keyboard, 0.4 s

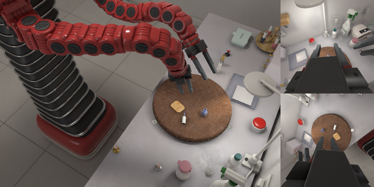R 187 866 627, 34 94 1, -94 34 6, 25. L 287 844 696, 50 58 -64, -78 -2 -63, 46. Camera 1129, 0 82 58, 100 0 0

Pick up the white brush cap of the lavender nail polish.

R> d3 f1 w1 e2 l1 L> d1 f1 s1 l1
